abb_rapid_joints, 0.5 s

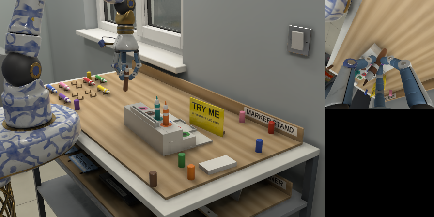R joints -31 16 -26 113 0 60 -5, 427 23 176, -11 -14 -98, 97 18 -14, 13, tips 0 -18 145, 9 5 144, -13 7 145. Torso joints 584. Base. Camera -270 -1221 612, 53 77 -37, 82 -57 -2
MoveAbsJ [-31.2,16.0,-26.4,112.9,-0.4,59.9,-5.5], vmax, fine, tool0;
g_MoveTo 12.8;
Set_thumb [0.0,-17.8,145.5];
Set_index [9.4,5.1,144.1];
Set_middle [-12.9,7.0,145.1];
Set_torso [584.4];
Set_base [0.0,0.0,0.0];

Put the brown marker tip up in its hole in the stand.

MoveAbsJ [-28.6,19.8,-35.8,110.2,-13.4,63.1,-5.8], vmax, fine, tool0;
g_MoveTo 0.0;
Set_thumb [-1.0,-7.8,140.5];
Set_index [10.4,5.1,144.1];
Set_middle [-3.8,-5.6,137.3];
Set_torso [583.5];
Set_base [-0.1,-0.1,0.0];
